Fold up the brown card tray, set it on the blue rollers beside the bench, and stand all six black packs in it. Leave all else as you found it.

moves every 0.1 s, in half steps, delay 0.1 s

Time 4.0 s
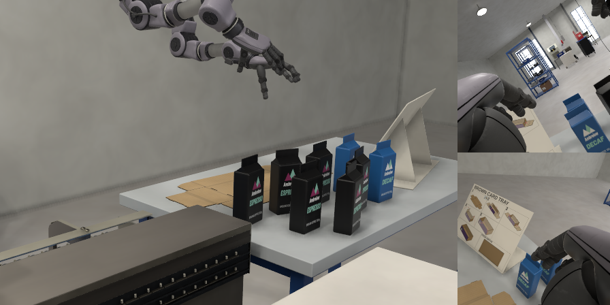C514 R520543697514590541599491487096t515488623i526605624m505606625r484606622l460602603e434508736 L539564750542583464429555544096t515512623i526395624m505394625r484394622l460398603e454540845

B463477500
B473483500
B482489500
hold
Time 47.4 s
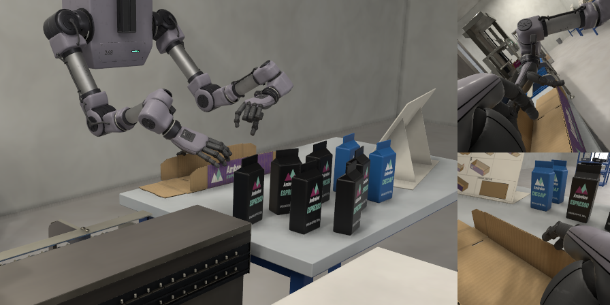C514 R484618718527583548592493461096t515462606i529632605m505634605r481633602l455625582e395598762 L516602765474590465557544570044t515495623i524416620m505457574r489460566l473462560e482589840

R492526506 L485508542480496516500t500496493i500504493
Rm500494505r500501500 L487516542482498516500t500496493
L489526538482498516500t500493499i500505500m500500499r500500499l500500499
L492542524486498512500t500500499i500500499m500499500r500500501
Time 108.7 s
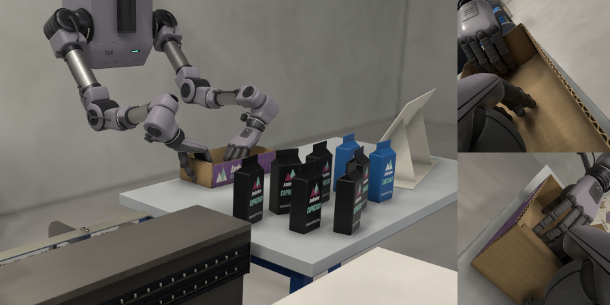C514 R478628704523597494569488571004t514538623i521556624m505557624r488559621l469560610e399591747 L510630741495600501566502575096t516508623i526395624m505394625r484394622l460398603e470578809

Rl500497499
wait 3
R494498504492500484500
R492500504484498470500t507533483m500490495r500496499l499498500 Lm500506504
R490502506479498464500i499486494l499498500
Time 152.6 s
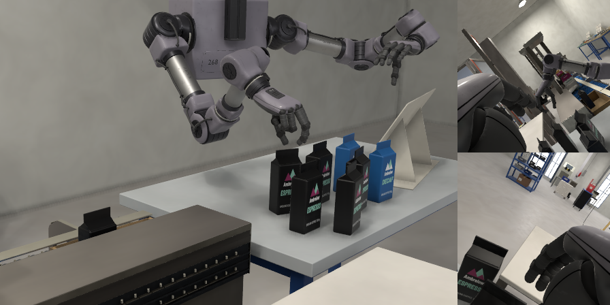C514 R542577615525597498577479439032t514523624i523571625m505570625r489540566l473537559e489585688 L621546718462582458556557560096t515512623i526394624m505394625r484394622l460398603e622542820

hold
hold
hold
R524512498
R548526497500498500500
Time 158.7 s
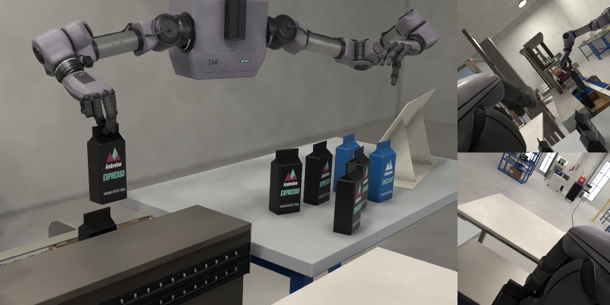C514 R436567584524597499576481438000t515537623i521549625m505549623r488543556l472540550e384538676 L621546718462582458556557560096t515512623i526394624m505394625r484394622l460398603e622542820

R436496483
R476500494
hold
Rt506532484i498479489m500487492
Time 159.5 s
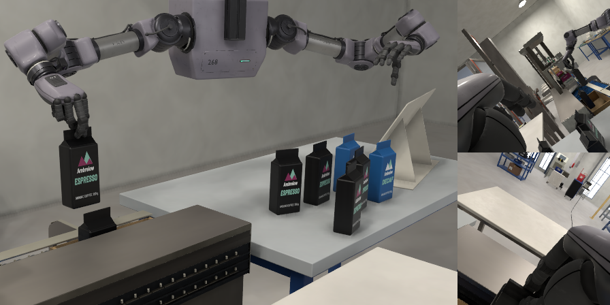C514 R421571581522597500576483437000t516537623i521549625m505549623r488543556l472540550e386539674 L621546718462582458556557560096t515512623i526394624m505394625r484394622l460398603e622542820

R502600502
R500606500
R500606498
R502606498
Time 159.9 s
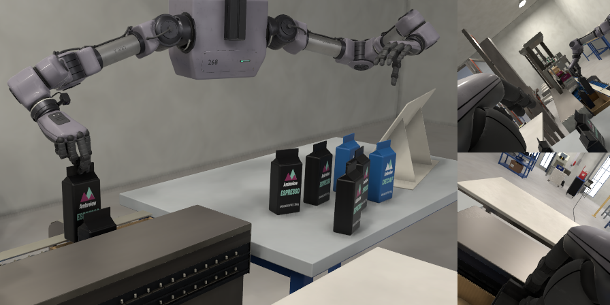C514 R422592581523597500576482437000t516537623i521549625m505549623r488543556l472540550e388547675 L621546718462582458556557560096t515512623i526394624m505394625r484394622l460398603e622543820

R500600500
R500572500
R500538500500498502500
R498518498
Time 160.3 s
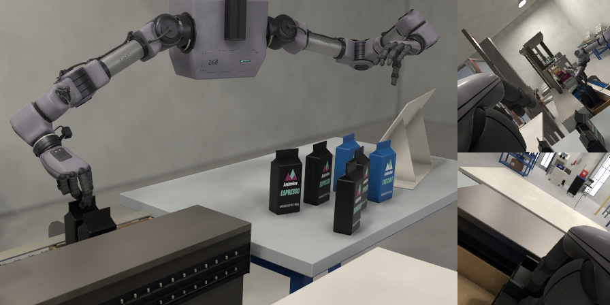C514 R422610582523597500576482437000t516537623i521549625m505549623r488543556l472540550e394558675 L621546718462582458556557560096t515512623i526394624m505394625r484394622l460398603e622543820

R498510498
hold
R500504500t504525490i499483492m500490494
Rt501509497i500494497m500496498
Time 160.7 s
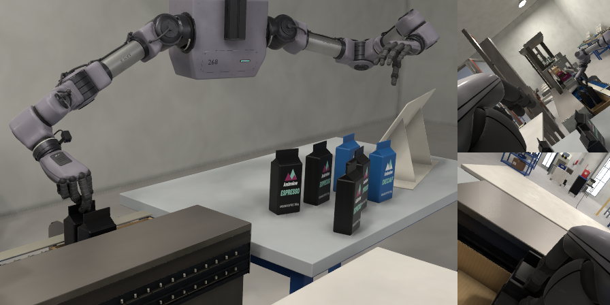C514 R422612581522598500576483438000t516537623i521549625m505549623r488543556l472540550e396560674 L621546718462582458556557560096t515512623i526394624m505394625r484394622l460398603e622542820

Rt500499500i500501500m500501500
hold
Rt500499500m500501500
Ri500500499
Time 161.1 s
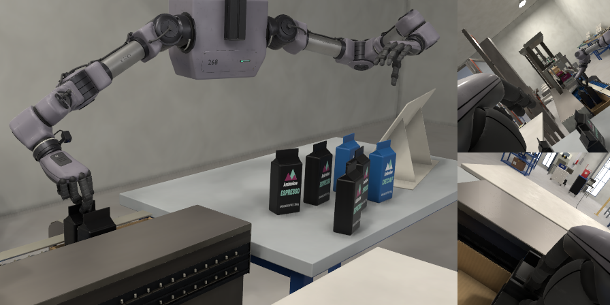C514 R422612581522598500576483438001t516535623i521552625m505551624r488543556l472540550e396560674 L621546718462582458556557560096t515512623i526394624m505394625r484394622l460398603e622543820

Rt500498500i500502500m500503500
Rt500493500i501511501m500510500r500499503l500499503
Rt500492500i501515500m500511501r500499505l500499504
Rt500496501i501509500r500499505l500499504
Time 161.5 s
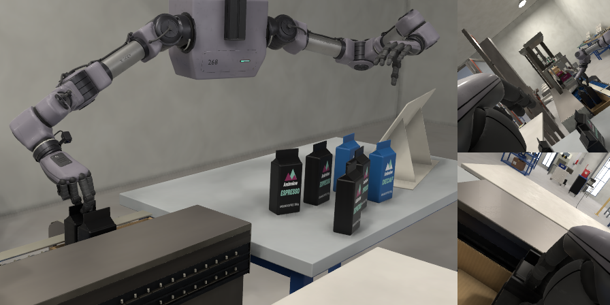C514 R422612581522598500576483438012t515530624i521558626m505557624r488542557l472539552e396560674 L621546718462582458556557560096t515512623i526394624m505394625r484394622l460398603e622543820

Rt500500501i500503500m500504501r500499505l500499505
Rt500503501i500499500r500499505l500499504
Rr500499504l500499504
hold
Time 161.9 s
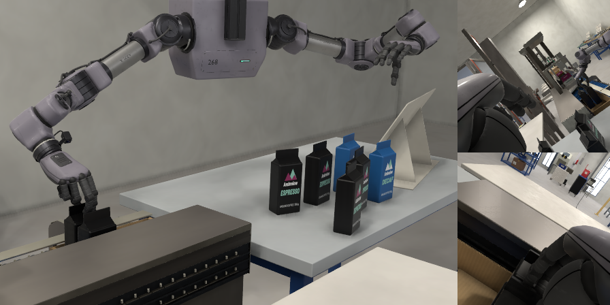C514 R422612581522598500576483438019t515529625i522564625m505563625r489541564l473538558e396560674 L621546718462582458556557560096t515512623i526394624m505394625r484394622l460398603e622542820

hold
R500470500t500497499i500503500m500504500
R500438500t499493499i501507500m500507500
R498406500
R504390502t500496500
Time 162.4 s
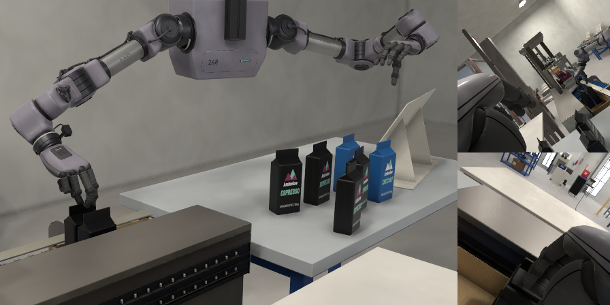C514 R422606581522598500576483438024t515527624i522567625m505567625r489540565l473538559e393557675 L621546718462582458556557560096t515512623i526394624m505394625r484394622l460398603e622542820

R530392506
R560410513500498498500
R592446521500496498500
R610476524500494498500
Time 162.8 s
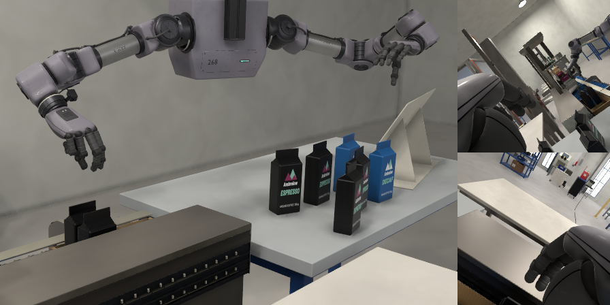C514 R428585582522598500577483438032t515523624i523570625m505570625r489540565l473538559e387546676 L621546718461582458556557560096t515512623i526394624m505394625r484394622l460398603e622543820

R620492526500494498500
R620494526500494498500
R618496524500494498500
R622496526500494498500
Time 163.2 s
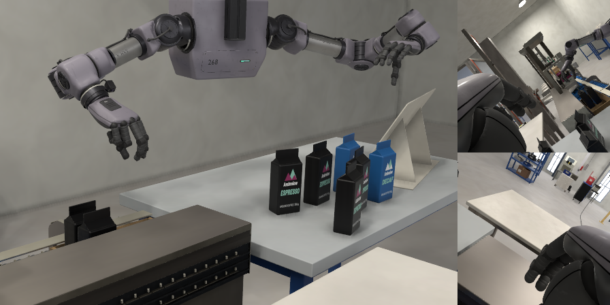C514 R452581588522598501579483441032t515523624i523571625m505570625r489540565l473538559e392554675 L621546718462582458556557560096t515512623i526394624m505394625r484394622l460398603e622543820

R624496526500494498500
R620496526498494498500
R620496524498494500500
R620494526500494500500
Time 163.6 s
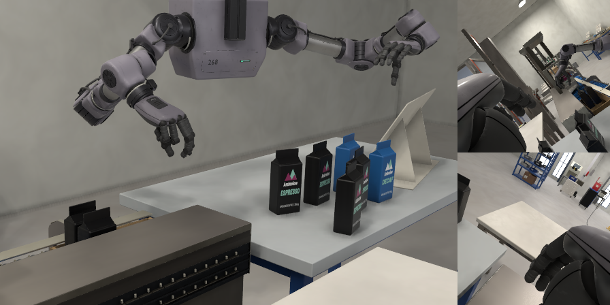C514 R477581593523597501581481444032t515523624i523571625m505570625r489540566l473538559e412571671 L621546718462582458556557560096t515512623i526394624m505394625r484394622l460398603e622543820

R622494526500494500500
R620496526500494500500
R622496526500494498500
R622496526498494498500
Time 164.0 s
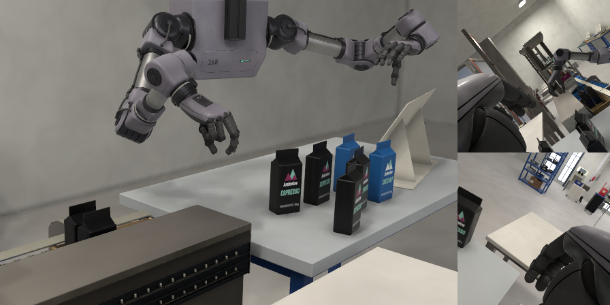C514 R502580599524597502583481448032t515523624i523571625m505570625r489540566l473538559e441582669 L621546718462582458556557560096t515512623i526394624m505394625r484394622l460398603e622543820

R620496526498494500500
R620496526498494500500
R622494526500494500500
R622494526500494500500
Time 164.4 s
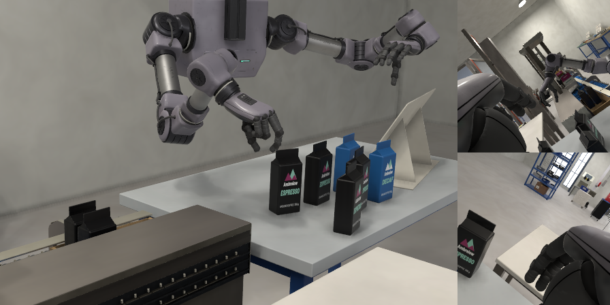C514 R528579604524597503585480452032t515523624i523571625m505570625r489540566l473538559e469583674 L621546718462582458556557560096t515512623i526394624m505394625r484394622l460398603e622543820

R620494526498494500500
R618494526498496498500
R618496526498496498500
R610496524498496500500
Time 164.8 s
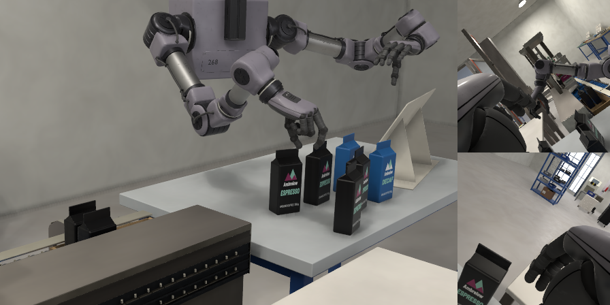C514 R553577610525597504587480455032t515523624i523571625m505570625r489540566l473538559e492577680 L621546718462582458556557560096t515512623i526394624m505394625r484394622l460398603e622543820

R572496515498496500500
R528498506
hold
hold
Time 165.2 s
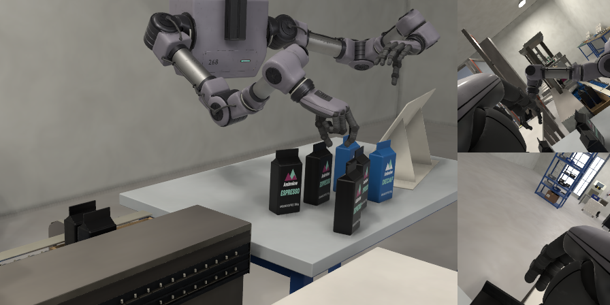C514 R569577613524597504588480458032t515523624i523571625m505570625r489540566l473538559e502571683 L621546718462582458556557560096t515512623i526394624m505394625r484394622l460398603e622543820

hold
hold
R522514504
R542528507
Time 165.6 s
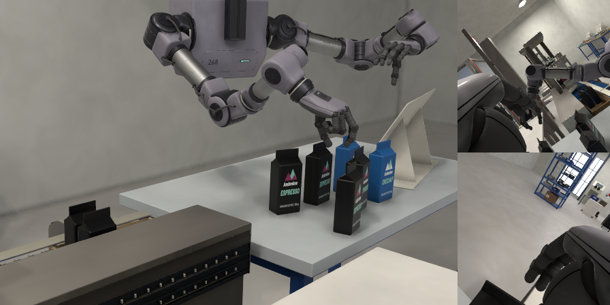C514 R569577613525597503588479458032t515523624i523571625m505570625r489540566l473538559e502571683 L621546718462582458556557560096t515512623i526394624m505394625r484394622l460398603e622542820

R550540511
R542544507t500501500i500498500m500499500
R524556504500502500500t500504500i500495500m500496500
R508558502t500504500
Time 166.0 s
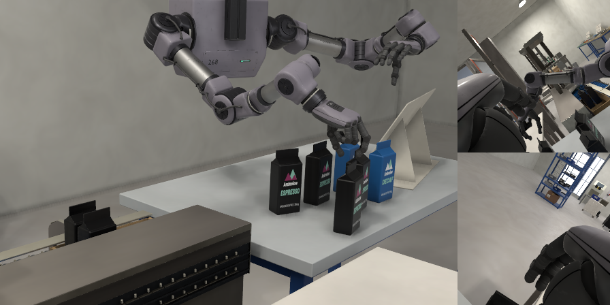C514 R577583615525597504588479458032t515523624i523571625m505570625r489540566l473538559e505570686 L621546718462582458556557560096t515512623i526394624m505394625r484394622l460398603e622543820

R502540502t500504500i500496500m500496500
R500516500m500499500
Rt501512497i499494498m500494498r500500499l500500498
Rt500501500i500498500m500498500r500500501l500500501
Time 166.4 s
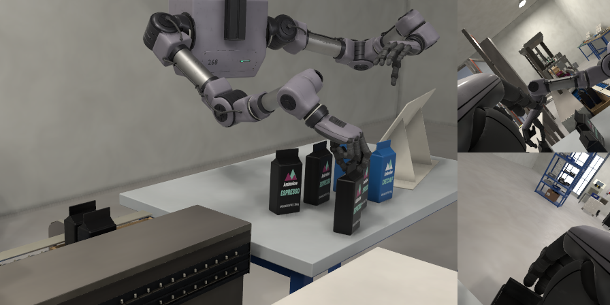C514 R579592615525597504588479457022t515528624i522565625m505566625r489540566l473538559e504572688 L621546718462582458556557560096t515512623i526394624m505394625r484394622l460398603e622543820

Rt500502501i500497501m500497501l500500501
Rm500498502r500500501l500500501
Rt500502501i500495500m500496501
Rt500505500i499493500m500495500
